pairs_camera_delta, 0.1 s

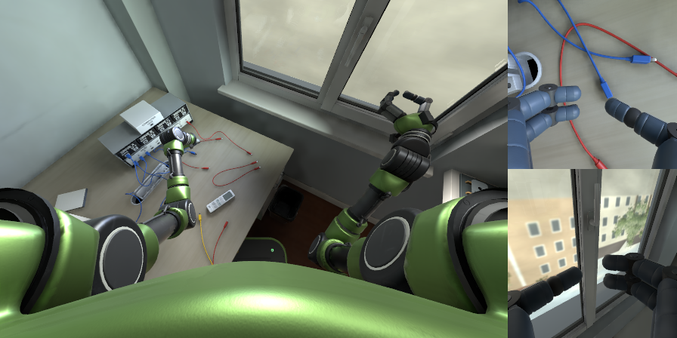R 436 -229 510, -9 -94 34, -99 12 5, 21, tips 0 -19 130, 12 19 131, -12 18 131. L -375 -114 960, -35 25 90, 76 -48 43, 25, tips 0 22 129, 12 -20 130, -12 -20 130. Base. Head 0 62. Camera 1620, 0 -47 -88

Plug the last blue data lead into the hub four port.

R: position x=+0 y=+0 z=+0 grip=-1 thumb thumb_x=+0 thumb_y=+1 thumb_z=-1 index index_x=+0 index_y=+0 index_z=+0 middle middle_x=+0 middle_y=+0 middle_z=+0 | L: position x=+8 y=+0 z=+9 rotation rx=-0.8 ry=-0.3 rz=-19.6 grip=+1 thumb thumb_x=+0 thumb_y=+0 thumb_z=+0 index index_x=+0 index_y=+0 index_z=+0 middle middle_x=+0 middle_y=+0 middle_z=+0 | base forward=+0 left=+0 turn_left=+0.0 | head pan=-0.1 tilt=+0.0
